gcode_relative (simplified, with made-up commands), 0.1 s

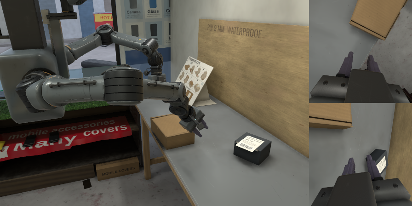R 653 -216 129, 61 22 -76, 74 20 65, 34. L 576 184 164, 1 -18 -98, -95 -30 4, 40. Base. Camera 211 -1048 637, 25 89 -37, 96 -28 -3

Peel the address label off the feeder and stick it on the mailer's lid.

T1 G91 G1 X13.3 Y-22.5 Z-0.7 A0.8 B-3.5 C1.5 S34.4
